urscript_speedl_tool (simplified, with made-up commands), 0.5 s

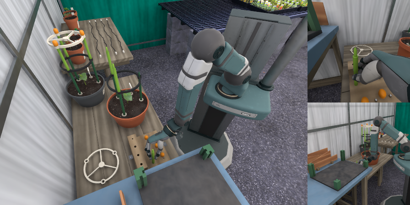R 4 734 303, -10 77 -63, -99 0 16, 7, tips 15 36 125, 25 58 126, 6 58 125. Base. Camera 813, 1 74 67, 100 -1 0

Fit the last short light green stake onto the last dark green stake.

speedl(in_tool([0.041, 0.001, -0.048, 0.00, 0.00, 0.00]), a=5)
rq_move(255)
set_thumb([0.000, 0.000, 0.000])
set_index([-0.001, -0.002, -0.002])
set_middle([0.000, -0.002, -0.001])
set_base([0.000, 0.000, 0.000])
